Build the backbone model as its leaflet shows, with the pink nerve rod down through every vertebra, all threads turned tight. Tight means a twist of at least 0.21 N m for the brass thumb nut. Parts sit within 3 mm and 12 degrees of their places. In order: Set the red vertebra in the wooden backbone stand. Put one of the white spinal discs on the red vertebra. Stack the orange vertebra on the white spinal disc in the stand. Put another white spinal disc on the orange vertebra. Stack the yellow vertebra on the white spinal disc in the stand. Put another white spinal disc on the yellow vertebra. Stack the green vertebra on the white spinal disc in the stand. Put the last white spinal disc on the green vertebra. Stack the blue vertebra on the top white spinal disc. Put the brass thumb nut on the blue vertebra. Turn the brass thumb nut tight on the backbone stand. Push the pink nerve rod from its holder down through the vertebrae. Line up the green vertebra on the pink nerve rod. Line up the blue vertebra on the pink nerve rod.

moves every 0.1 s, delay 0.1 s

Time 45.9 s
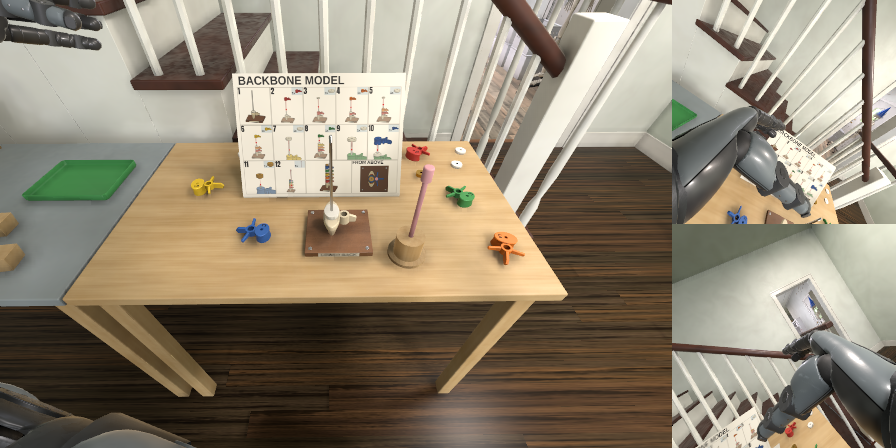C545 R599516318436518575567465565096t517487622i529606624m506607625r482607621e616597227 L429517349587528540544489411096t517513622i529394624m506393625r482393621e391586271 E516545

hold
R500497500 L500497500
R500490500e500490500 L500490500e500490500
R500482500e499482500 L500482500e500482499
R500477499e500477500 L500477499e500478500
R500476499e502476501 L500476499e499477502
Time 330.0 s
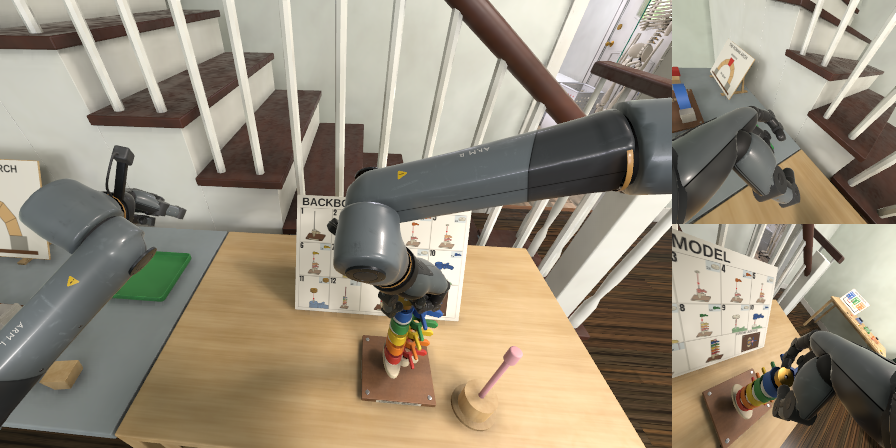C539 R534604322499600500593500537009t516528607i525563608m506544570r487540562e587519292 L421586364542564564588488454026t517483608i527424610m506456575r487459566e392599250 E503539

R500500499500519500500t504517493m500500497r500500497
R500500499500520499500
R500499499500513500500m500500497r500501497
hold
R501500499500501500500m500500497r500501498
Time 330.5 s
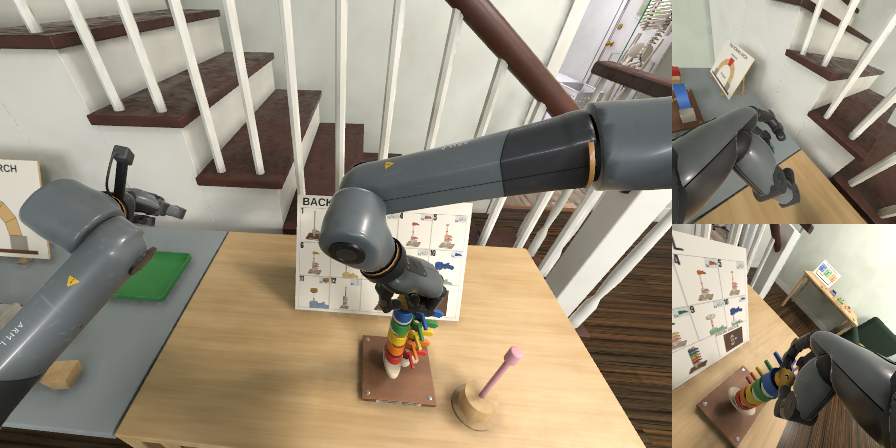C539 R534604322499600500599500512009t515528607i525563608m506544566r487541558e584520294 L421586364542564564588488454026t517483608i527424610m506456575r487459566e392599250 E503539

hold
hold
Rt506516493m500501499r500501499
Rt504512495i499488494
R500500499500499500500t502504499i500496499
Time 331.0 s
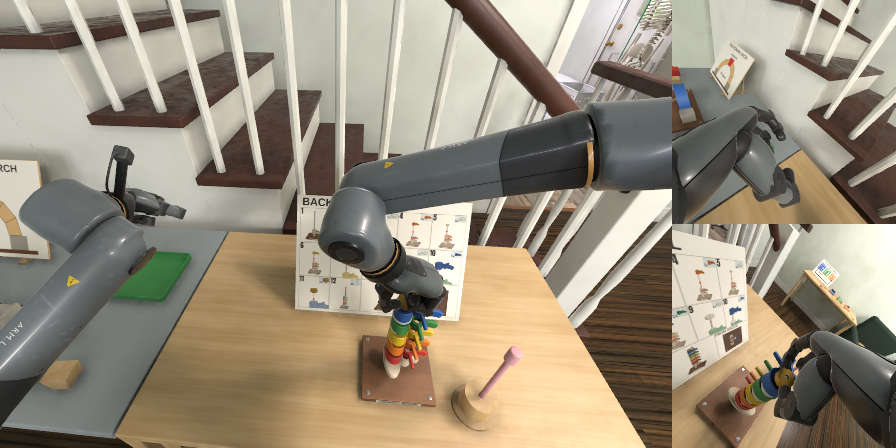C539 R534604322500600500599500512010t515528607i525563608m506544564r486542557e584520294 L421586364542564564588488454026t517483608i527424610m506456575r487459566e392599250 E503539

R500500500500498500500t499500500i500501500m500499501r500499501
R500500500500494500500t499499500i500501500
R501500499500489500500t499498500i500501500
R501500499500487501500t500497500i500501500
R500500500500487501500t500496500i500502500
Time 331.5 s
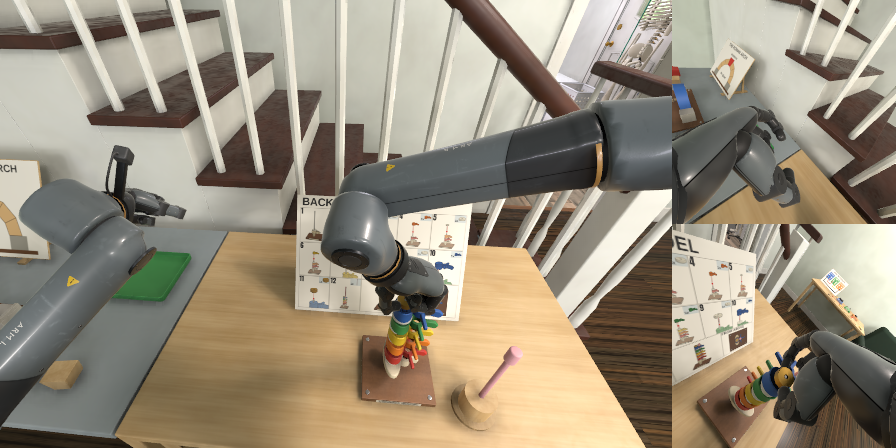C539 R534604322500600500597500526013t515525608i526566609m506544565r487541558e585519293 L421586364542564564588488454026t517483608i527424610m506456575r487459566e392599250 E503539

R500500500501487500500i500502499
R500499501501487500500t500499500i500502499
R500499500500492500500i500501500
Rt501501500m500500504r500499504
Rt502500500i500501501m500500506r500499505
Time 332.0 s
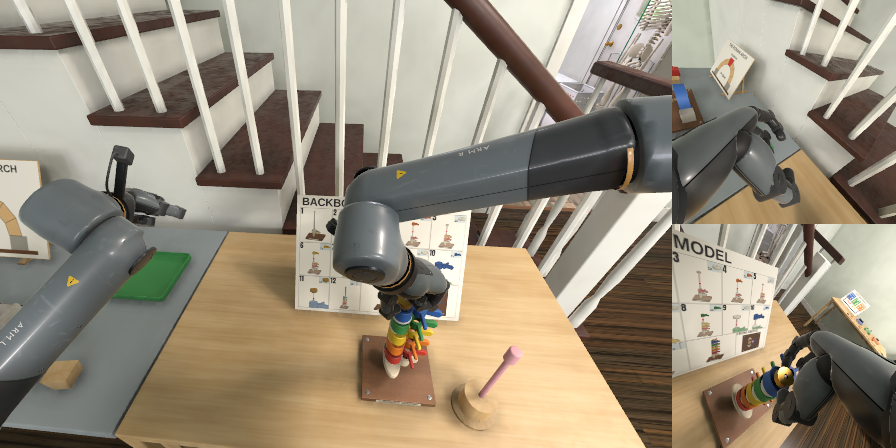C539 R534603322500600500591500543016t515523608i526569609m506543565r487541558e588518292 L421585364542564564588488454026t517483608i527424610m506456575r487459566e392599250 E503539

Rt503503500i500498500m500500510r500499508
Rt502505500i500495500r500500506
hold
Rt500502500i500501500
Rt501504498i500495497m500500499r500500499
Rt501511495i499488494m500500497r500500497
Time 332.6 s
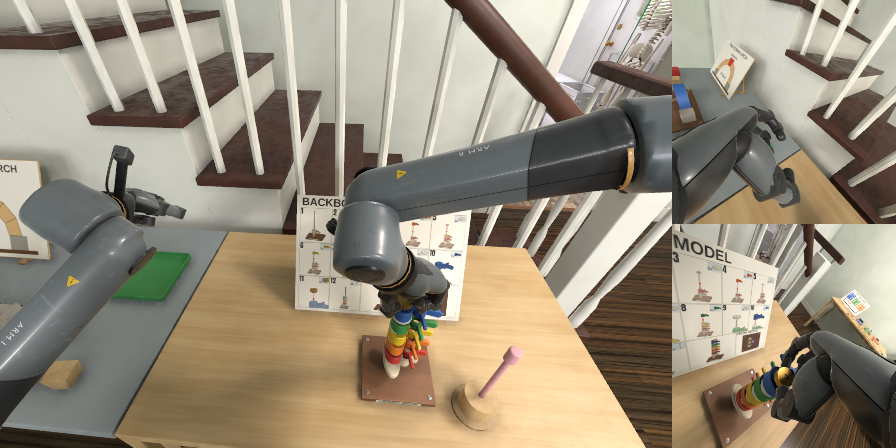C539 R534603322500600500591500542012t517527607i526566608m506543575r487540566e588518292 L421586364542564564588488454026t517483608i527424610m506456575r487459566e392599250 E503539

R501500500500501500500t502516493i499483491
R500500500500508500500i499485493m500500497r500500497
R500500499500515500500t503517494i499485493m500500497r500500497
R500500499500520500500i499485493m500500497
R500500498500521500500m500500497r500500497
R500500498500513500500t504516493m500500497r500500497
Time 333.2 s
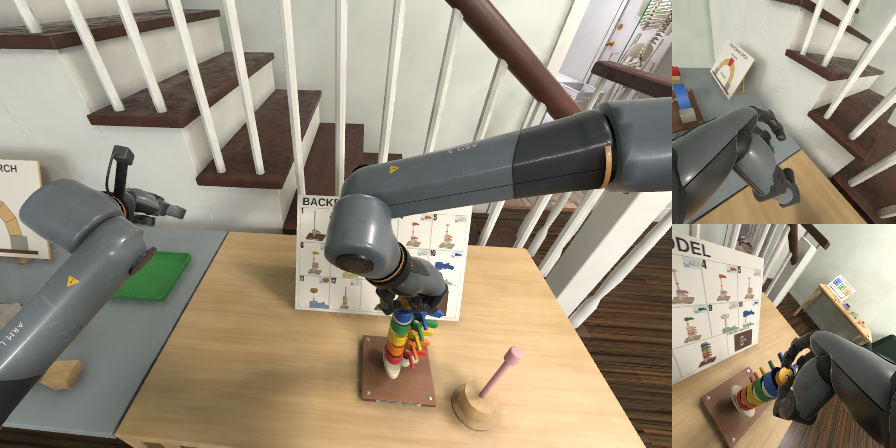C539 R534604322500600500598500519009t516528607i526564608m506543570r487540561e585520294 L421586364542564564588488454026t517483608i527424610m506456575r487459566e392599250 E503539

hold
Rm500500497r500501497
hold
Rm500500497
Rm500501498r500501499
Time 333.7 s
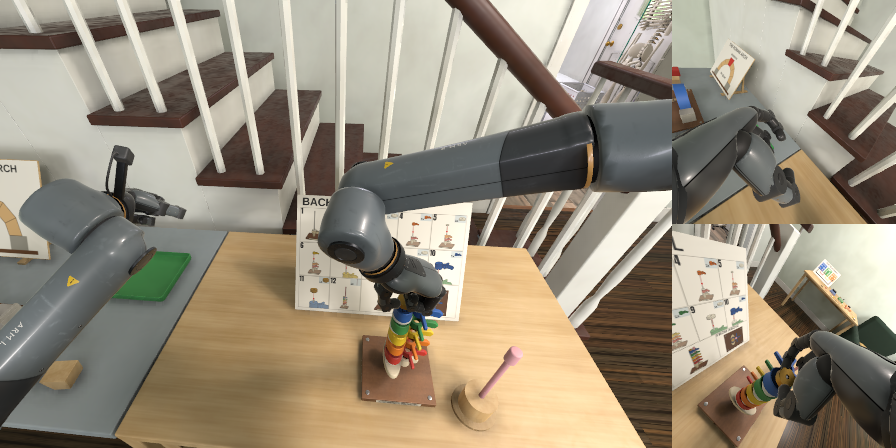C539 R534604322499600500599500512009t516528607i526565608m506544565r487541557e584521294 L421586364542564564588488454026t517483608i527424610m506456575r487459566e392599250 E503539

R501500498500502500500
R501500498500510500500
R500500498500518500500
R500500499500520500500e494503504
R500500498499518500500
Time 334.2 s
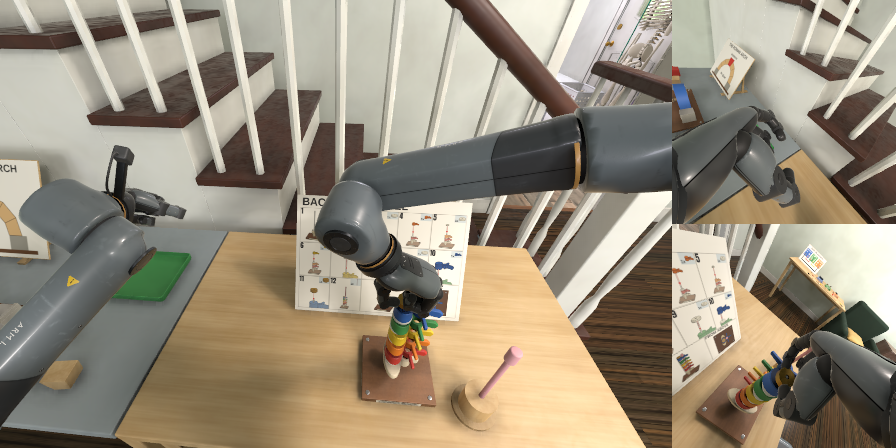C539 R534604322500600500600500490010t516528607i526564608m506544564r487542557e582522296 L421586364542564564588488454026t517483608i527424610m506456575r487459566e392599250 E503539

R500500498500511500500
R500500498500503500500
hold
hold
R500500498500510500500
R499500498500519500500
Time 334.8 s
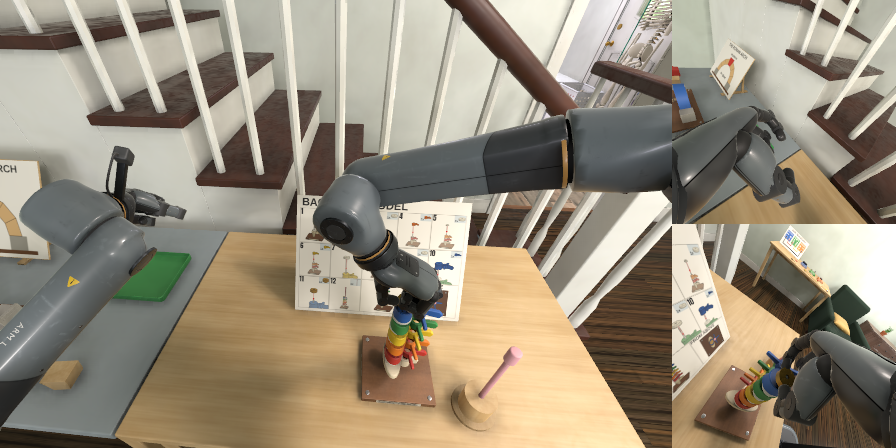C539 R534604322500600500598500479010t516528607i526564608m506544564r487542557e582524297 L421586364542564564588488454026t517483608i527424610m506456575r487459566e392599250 E503539

R499500498500520500500
R499500498500518500500
R499500498500511500500
hold
hold
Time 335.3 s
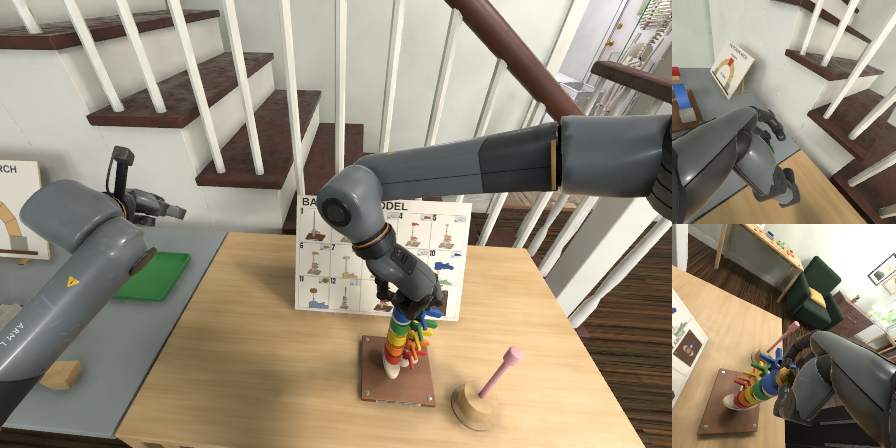C539 R533604322500600500587500451010t516528607i526564608m506544564r487542557e581526298 L421586364542564564588488454026t517483608i527424610m506456575r487459566e392599250 E503539

R499500498500510500500
R499500499500519500500
R499500499500520500500
R498500499500518500500
R499500499500511500500
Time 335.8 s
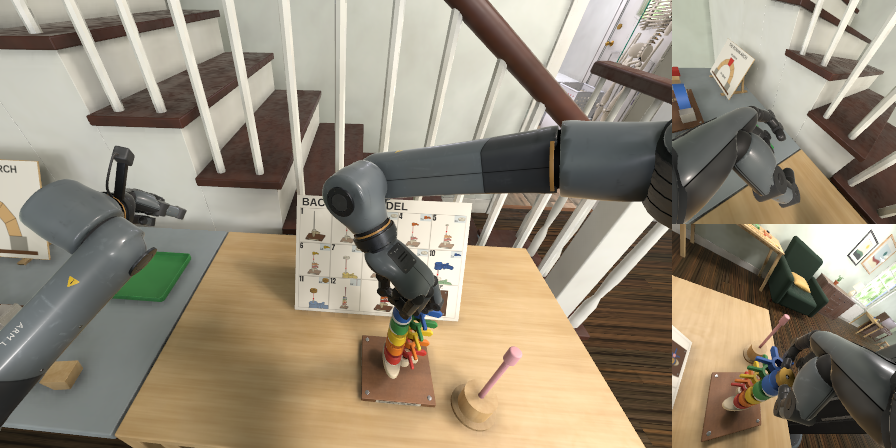C539 R533604322500600500572500431010t516528607i526564608m506544564r487542557e582529298 L421586364542564564588488454026t517483608i527424610m506456575r487459566e392599250 E503539

hold
Rt506516493m500501499r500501500
hold
hold
R498500499500509501500
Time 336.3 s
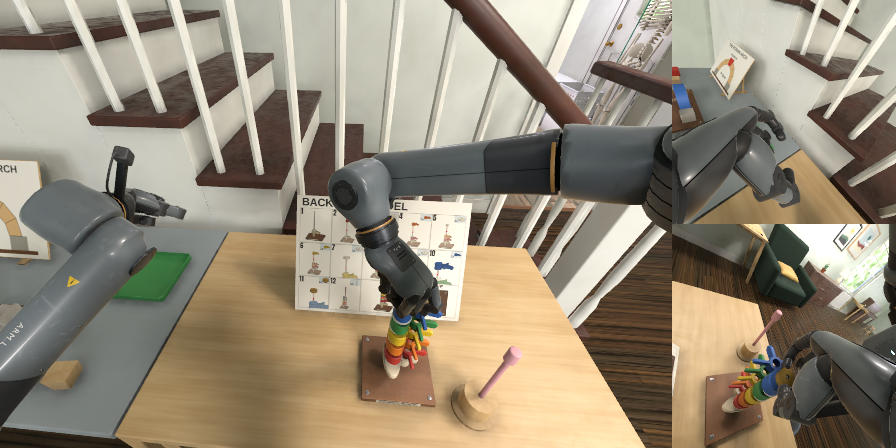C539 R533604322500600500568500427010t517528607i526564608m506545563r486543556e583529298 L421586364542564564588488454026t517483608i527424610m506456575r487459566e392599250 E503539

R498500500500519500500
R499500500500521500500e506502498
R498500500500518500500
R498500500500511500500
Rt503514494i499486493
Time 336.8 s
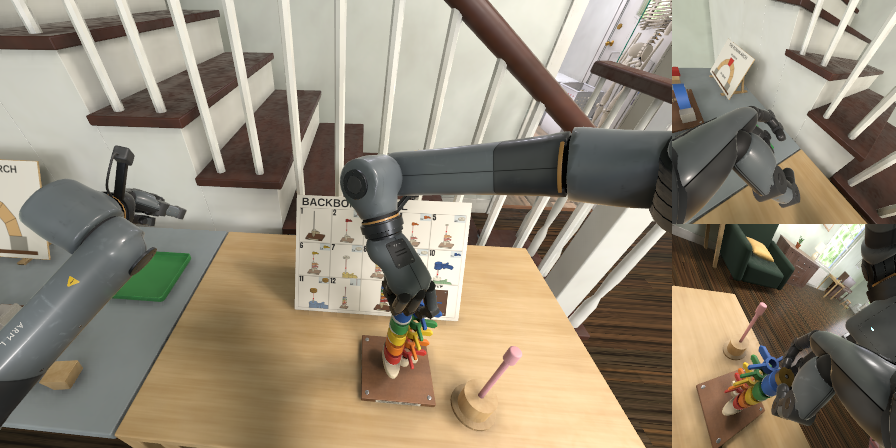C539 R533604322500600500543500410010t518528607i526565608m506545563r486543556e585531298 L421586364542564564588488454026t517483608i527424610m506456575r487459566e392599250 E503539

Rt503516493i499484492
hold
hold
R499500500500509500500
R498500500500519500500
R498500500500520500500
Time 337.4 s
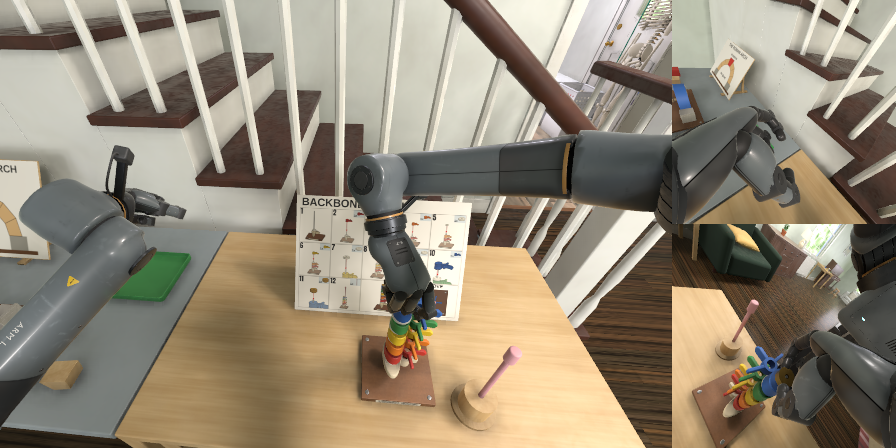C539 R533604322500600500528500404010t517528607i526565608m506545563r486543556e587532297 L421586364542564564588489454026t517483608i527424610m506456575r487459566e392599250 E503539

R498500500500517500500
R498500500500511500500
hold
hold
R498500500500509500500
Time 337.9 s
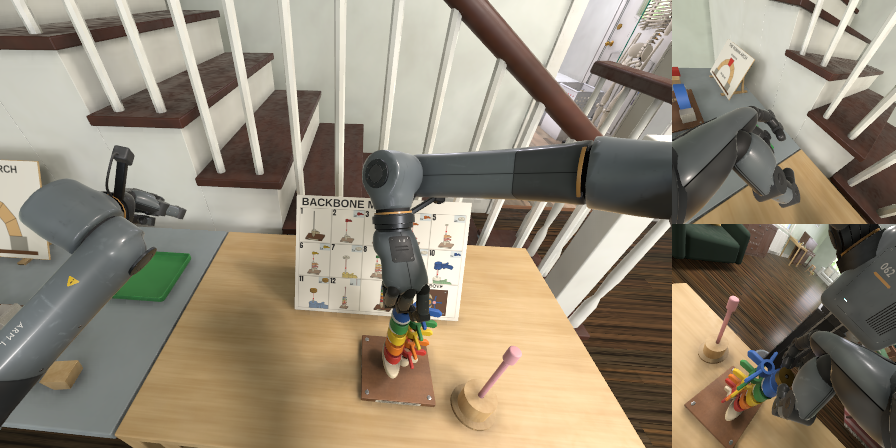C539 R532604322500600500512500401010t517528607i526565608m506545563r486543556e589533296 L421585364542564564588489454026t517483608i527424610m506456575r487459566e392599250 E503539

R498500501500519500500
R498500501500521500500
R498500501501518500500
R498500501500510500500
R498499501500503500500
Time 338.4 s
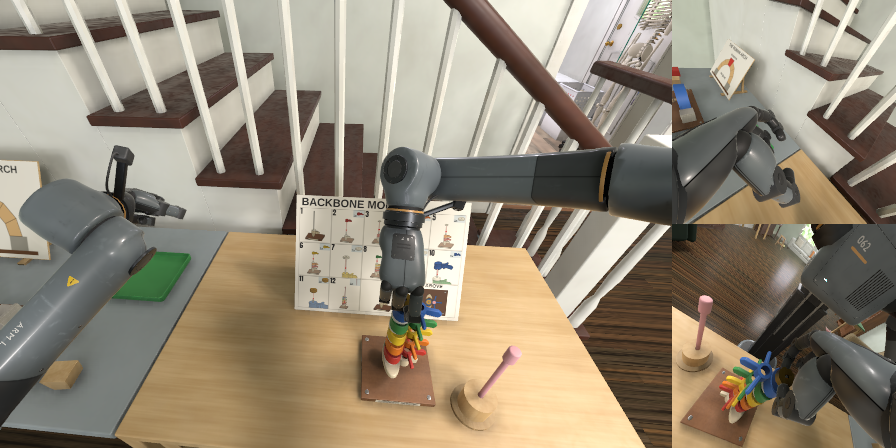C539 R532604323500600500481500402010t517528607i526565608m506545563r486543556e594534294 L421585364542564564588489454026t517483608i527424610m506456575r487459566e392599250 E503539

hold
hold
R498500501500510500500e504498497
R498500501500519500500
R498499502501520500500
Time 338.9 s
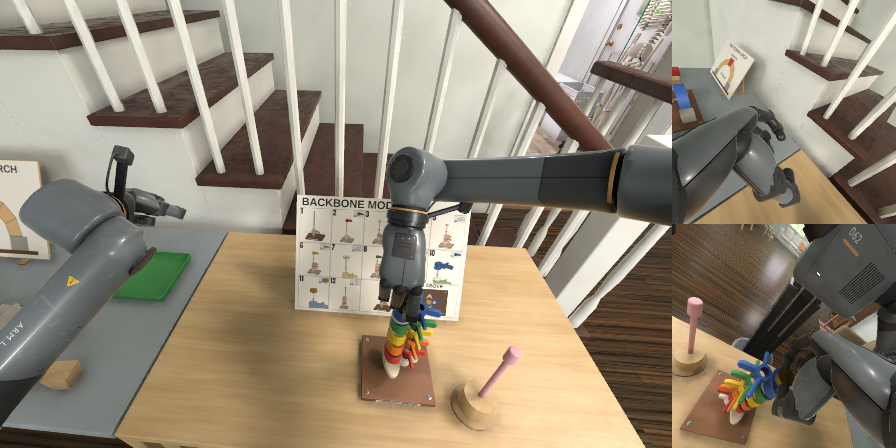C539 R532604323500600500467500406010t518528607i526565608m506545563r486543556e597533292 L421585364542564564588489454026t517483608i527424610m506456575r487459566e392599250 E503539

R498500502500518500500
R498500502500511500500
hold
hold
R498499502501509500500
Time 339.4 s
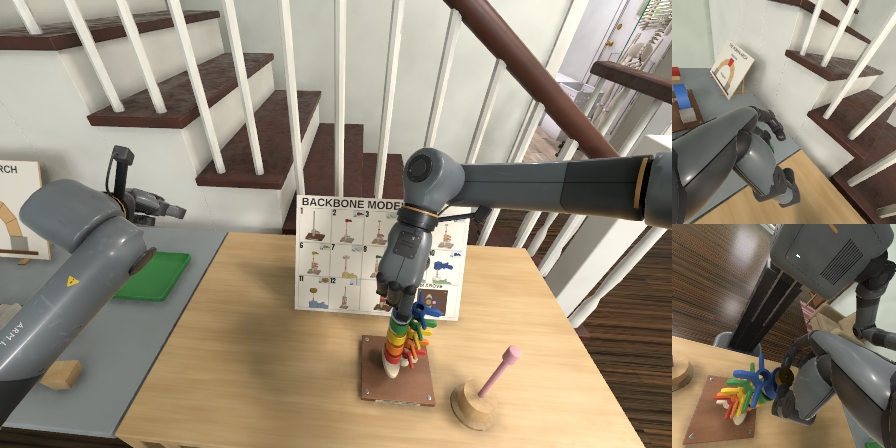C539 R532604323500600500451500413010t518528607i526565608m506545563r486543556e600533290 L421585364542564564588489454026t517483608i527424610m506456575r487459566e392599250 E503539

R498499502501519500500t502516494
R499499502500521500500
R499499502500518500500
R498500503500510500500
hold
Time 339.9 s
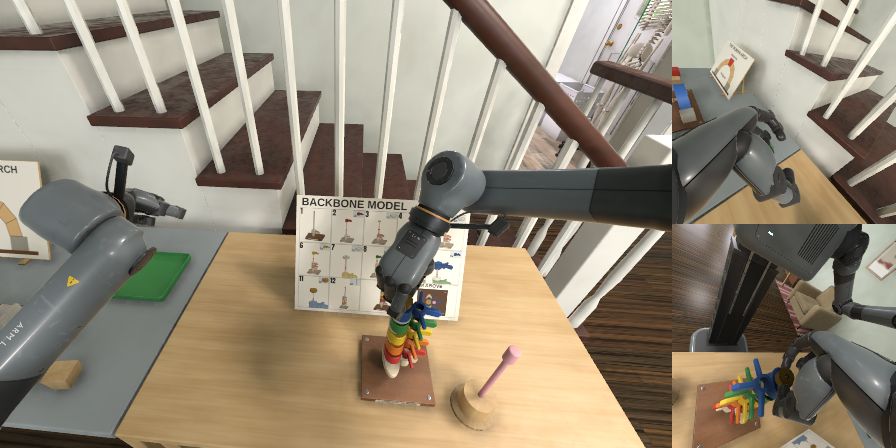C539 R533604323500600500427500431010t517528607i526565608m506545563r486543556e606533285 L421585364542564564588489454026t517483608i527424610m506456575r487459566e392599250 E503539

R498499502500501500500
hold
hold
hold
R498500503501509500500
R498500503501519500500e509494489
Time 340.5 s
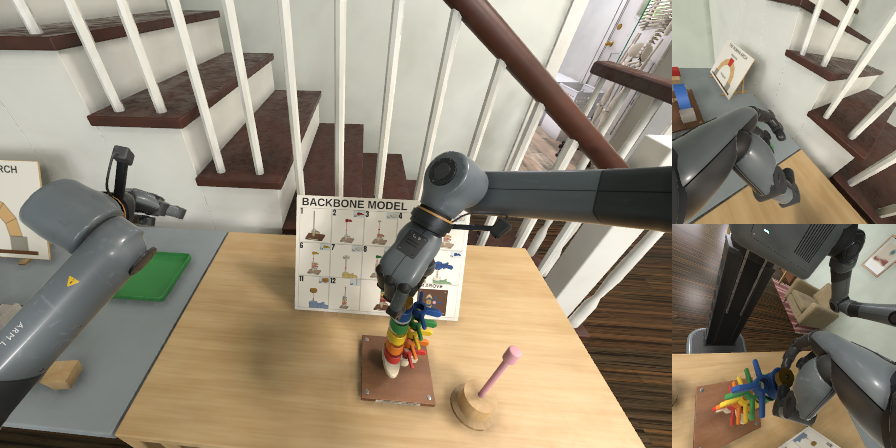C539 R533604323500600500425499433010t517528607i526565608m506545563r486543556e607533284 L421585364542564564588489454026t517483608i527424610m506456575r487459566e392599250 E503539

R499499503500521500500
R500499502500518500500
R500499502500511500500
hold
hold
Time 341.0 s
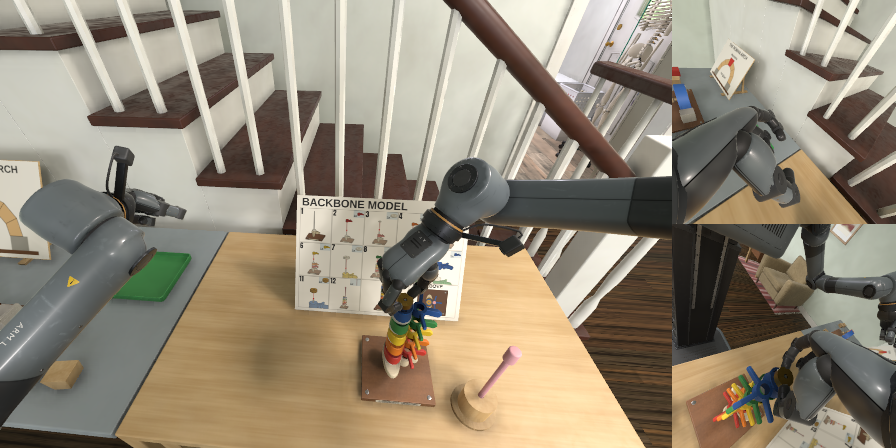C539 R533604324500600499409499458010t516528607i526564608m506545563r486543556e611531279 L421586364542564564588489454026t517483608i527424610m506456575r487459566e392599250 E503539

R501500500501499500500t503512495i499488494
R502500499501498500500t501504499i500496499
R502500499500494500500t500499500i500500501
R502500499500489500500t500499500i500501500
R501501499500487500500t500498500i500501499
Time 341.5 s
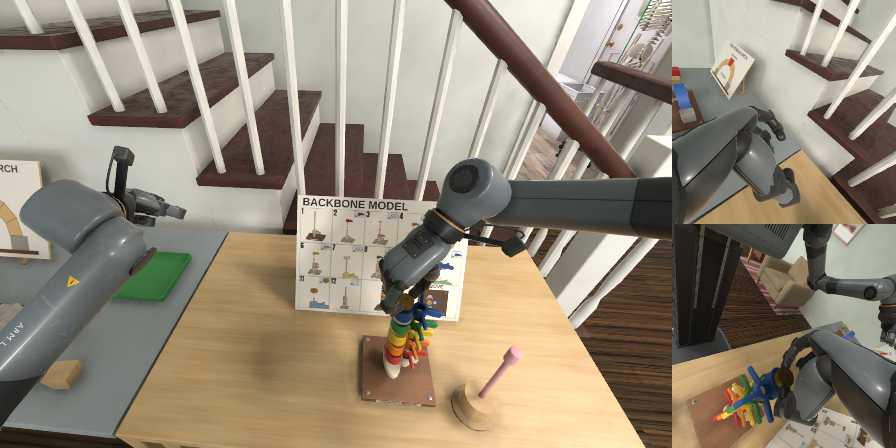C539 R533604323499600500412500452012t515527607i526566610m506545563r486543556e611532280 L421586364542564564588488454026t517483608i527424610m506456575r487459566e392599250 E503539

R500501499500486500500t500497500i500501499
R500500499500486500500t501496500i500502499
R500500500500488500500
R500500500500493500500t501499500m500499502r500499502
Rt501500500m500499506r500499505
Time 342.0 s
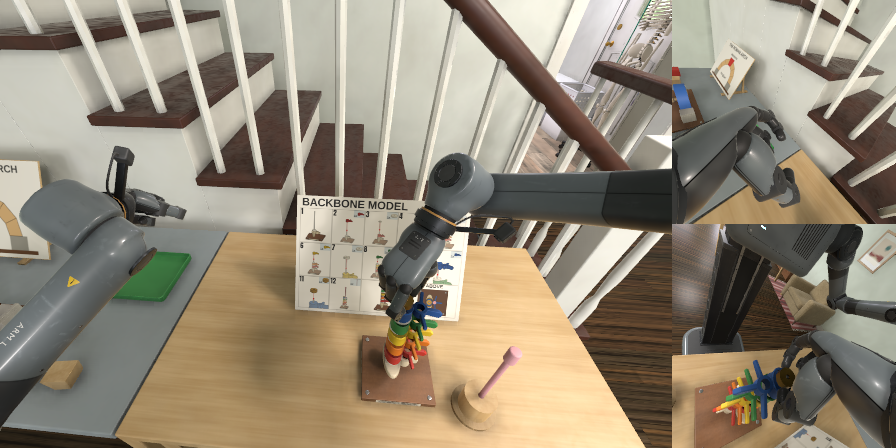C539 R533604323499600500426499433017t516523607i526569608m506545563r486543557e607533284 L421586364542564564588488454026t517483608i527424610m506456575r487459566e392599250 E503539

Rm500498507r500499505
Rt501502500i500498500m500499510r500498508
Rt501505500i500496500
Ri500496501
Ri499496500
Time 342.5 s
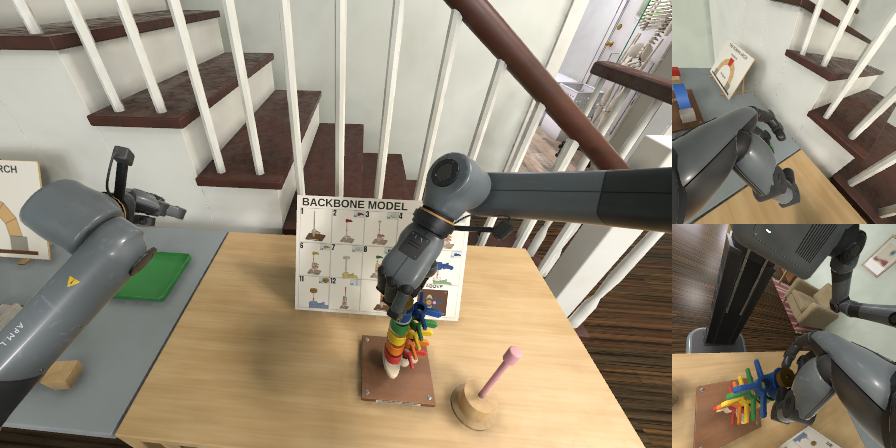C539 R533604323499600500427499432013t517526607i526567608m506543574r487540566e607533284 L421586364542564564588488454026t517483608i527424610m506456575r487459566e392599250 E503539

Rt500500499i500499500
Rt501506498i500493497m500500497r500500498
Rt501511495i499489494r500500497
Rt502514495i499487493m500500497
R500499500500501500500t502515495i499485493m500500497r500500497
R499499501500507500500t502516494i499485493m500500497r500500497
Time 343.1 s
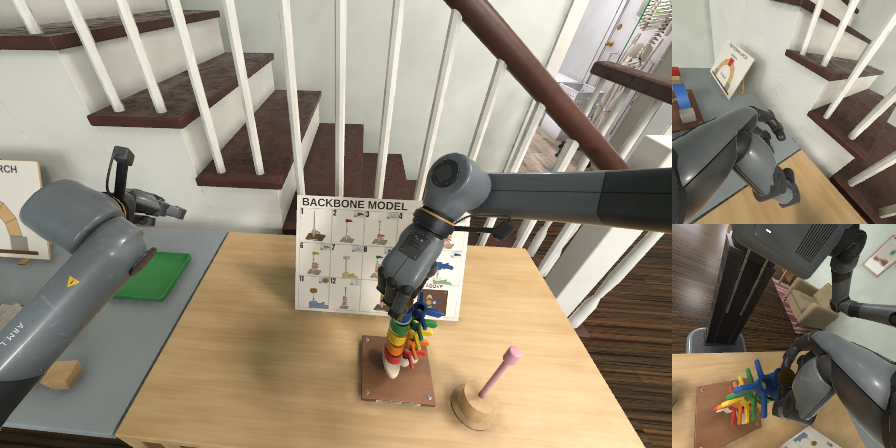C539 R533604323499600500426499433009t517528607i526564608m506544572r487540563e607533284 L421586364542564564588488454026t517483608i527424610m506456575r487459566e392599250 E503539

R499499501500515500500m500500497
R500499502500520500500m500500497r500500497
R500499502500520500500m500500497
R499499502500513500500
R499499502500505500500i499485492m500500497r500501498
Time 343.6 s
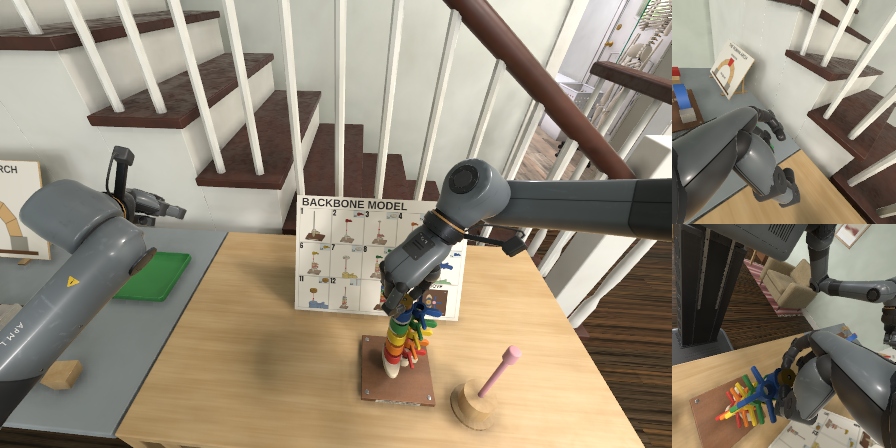C539 R534604323500600500410500457008t515529607i526564608m506544567r487540559e612532279 L421586364542564564588489454026t517483608i527424610m506456575r487459566e392599250 E503539

hold
hold
Rt505515493m500501498r500501499
hold
Rt504511495i499488494m500501499
Rt501504499i500496499m500500501
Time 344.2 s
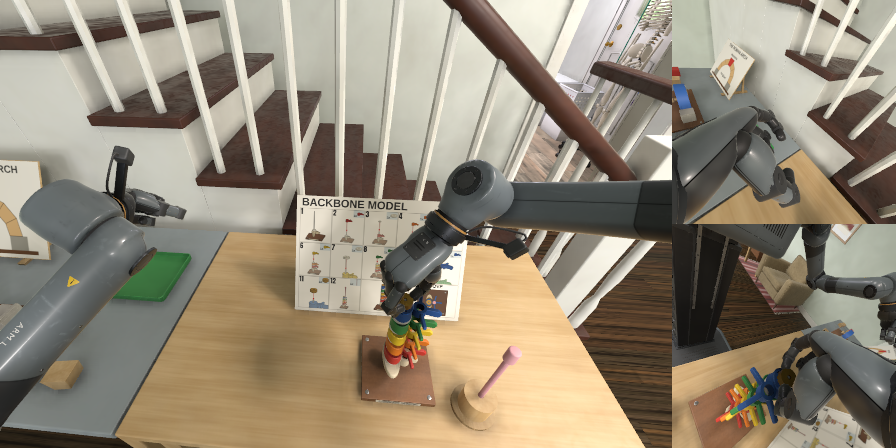C539 R534604323500600500409500458008t516529607i526564608m506545564r487542557e612532278 L421586364542564564588489454026t517483608i527424610m506456575r487459566e392599250 E503539

R499499502500499500500t499500500i500501500m500499501r500499501
R499499502500494500500t499499500m500499501
R499500502500489500500t499498500i500501499
R499500501500487500500t499497501i500501499
R499500501500486500500t499497500i500502500
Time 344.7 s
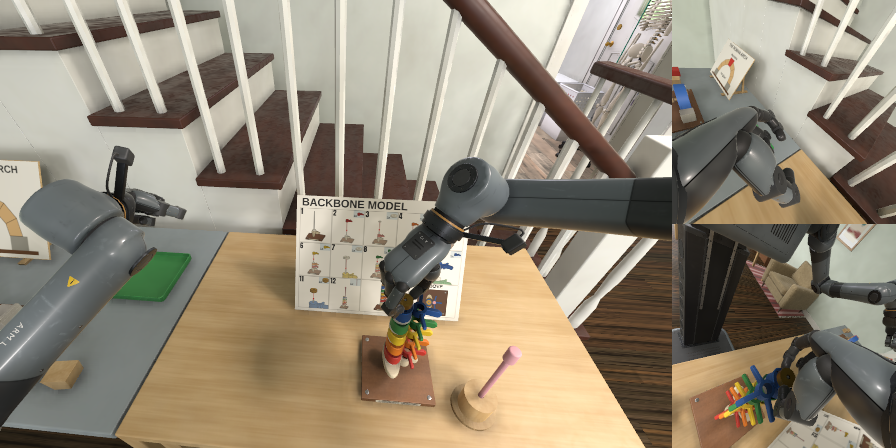C539 R533604323499600500415500448012t515527607i526567609m506544565r487541558e610532281 L421586364542564564588489454026t517483608i527424610m506456575r487459566e392599250 E503539

R499500500500486500500t500498500i500502500e489497510
R499500499500488500500
R500500500500493500500t501500500m500500502r500500501
Rt502499500m500500506r500499505
Rm500500506r500499506
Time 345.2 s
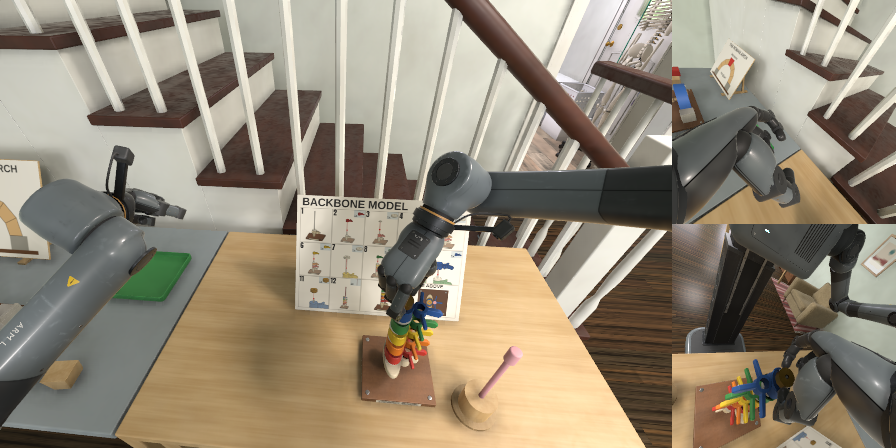C539 R533604323499600500427499432015t515524608i526569608m506544566r487541559e607532284 L421586364542564564588488454026t517483608i527424610m506456575r487459566e392599250 E503539

Rt502503500i500498501m500500508r500499507
Rt501505500i499496500r500500505
Ri500495500
Ri500499500
Rt501501499i500497499
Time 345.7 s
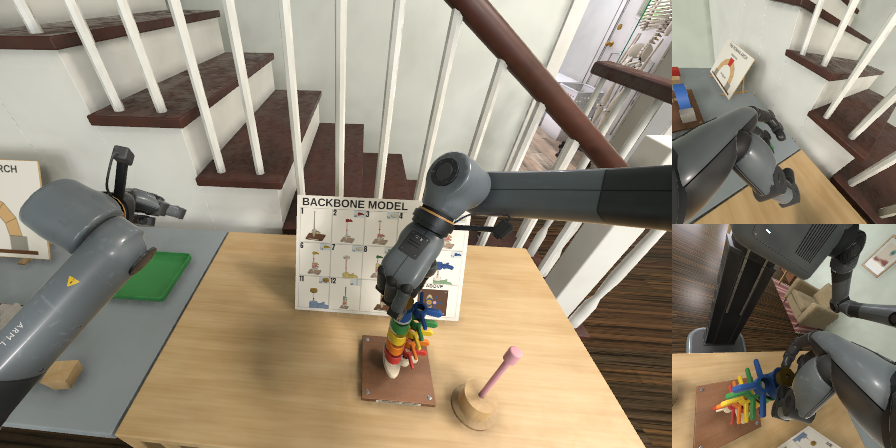C539 R533604323499600500427499432011t517528607i526566609m506544574r487540566e607532284 L421586364542564564588488454026t517483608i527424610m506456575r487459566e392599250 E503539

Rt501508497i499491496m500500497r500500497
Rt502514494i499485492
Rt502515493i499484491m500500497
R500500500500501500500t503516493i499484492m500500497r500500497
R500499500500508500500m500500497r500500497
R500499500500515500500m500500497
R500499501500519500500m500500497r500500497
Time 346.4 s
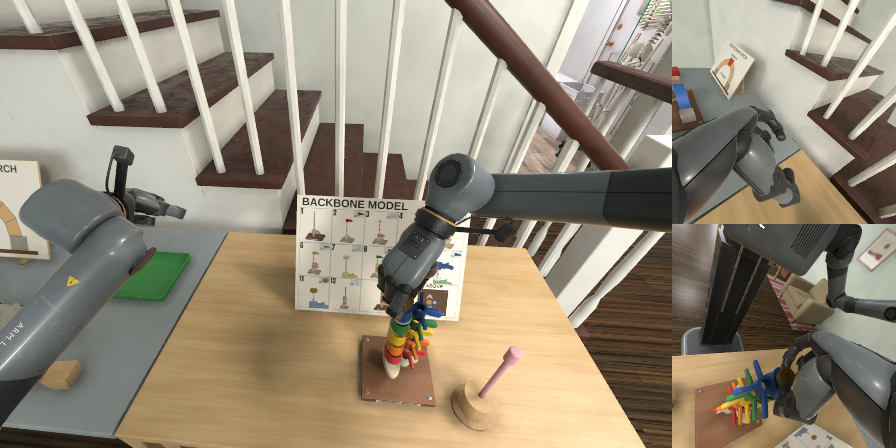C539 R533604323499600500419500441009t516529607i526565608m506544569r487540562e609532282 L421586364542564564588488454026t517483608i527424610m506456575r487459566e392599250 E503539

R501499501500520500500
R501499501500513500500i499484492m500500497r500500497
R500499501
hold
Rm500501498r500501499
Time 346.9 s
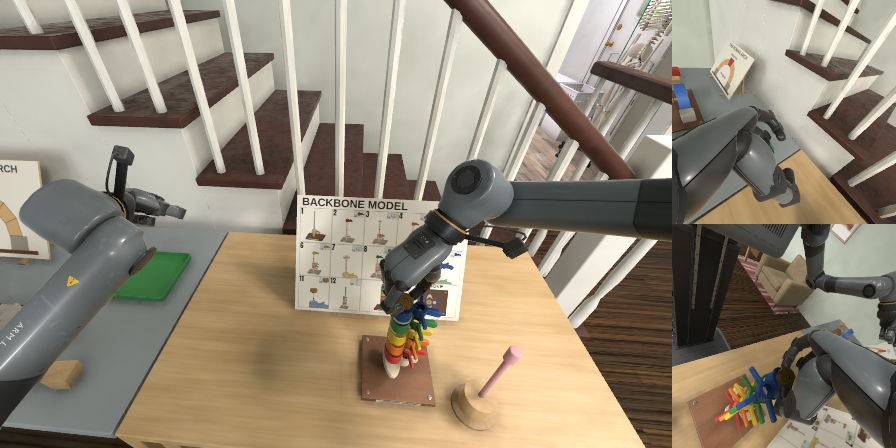C539 R533604323499600500409499458009t516529607i526565608m506544565r487541558e612531278 L421586364542564564588488454026t517483608i527424610m506456575r487459566e392599250 E503539

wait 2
R500499501500510500500r500501499
R501499501500519500500
R501499501500521500500
R501499502500518500500
R501499502500510500500
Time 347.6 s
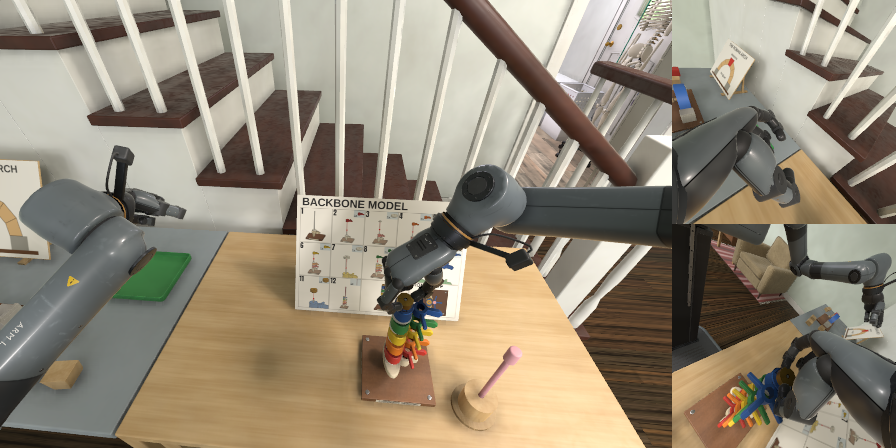C539 R534604323500600500402499482009t516529607i526565608m506545564r487542557e616530273 L421585364542564564588488454026t517483608i527424610m506456575r487459566e392599250 E503539

hold
R501499502500501500500
hold
hold
R501499502500510500500
